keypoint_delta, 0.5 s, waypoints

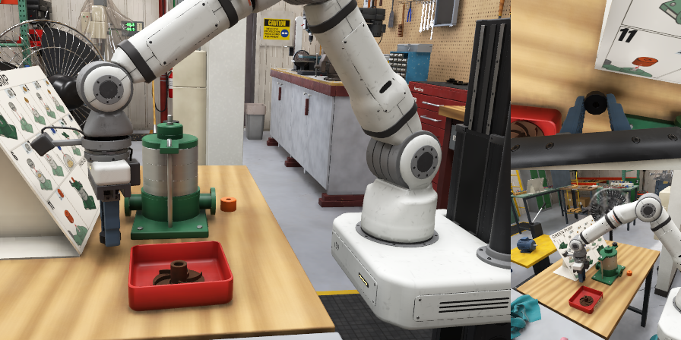R -214 285 689, 0 100 0, -42 0 91, 30. Camera 319, 1 25 97, 100 -3 0

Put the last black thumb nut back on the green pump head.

R515389519497500534505500463
